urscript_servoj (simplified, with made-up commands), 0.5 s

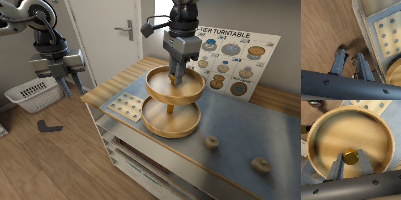R joints 129 21 -122 88 -52 79 128, 462 -95 214, 0 0 -100, 97 26 0, 31. L joints 112 46 -104 97 -75 90 -114, 460 220 171, 0 0 -100, 30 -95 0, 27. Torso joints 391. Base. Camera 124 -4 421, 75 -4 -66, -5 -100 0
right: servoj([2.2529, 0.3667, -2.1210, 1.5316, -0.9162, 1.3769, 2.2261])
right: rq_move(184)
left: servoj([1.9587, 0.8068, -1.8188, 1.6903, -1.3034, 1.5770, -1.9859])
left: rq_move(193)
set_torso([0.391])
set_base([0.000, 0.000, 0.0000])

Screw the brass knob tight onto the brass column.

right: servoj([2.3152, 0.3219, -2.2193, 1.5225, -0.8242, 1.3289, 2.6758])
right: rq_move(149)
set_base([0.000, 0.000, 0.0004])
